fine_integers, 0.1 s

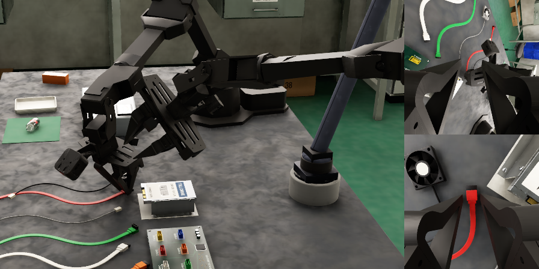R 371 -101 12, -23 -12 -97, -47 88 0, 24. L 376 63 179, 54 -43 -73, 40 -63 66, 28. Camera 578 1075 664, -27 -87 -41, -96 29 2
37125,-10092,1244,6995,-27988,875,2399,37571,6276,17887,23299,7840,5289,2800

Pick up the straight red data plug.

37248,-10274,1240,6910,-28000,915,1319,37556,6261,17870,23301,7847,5271,2400
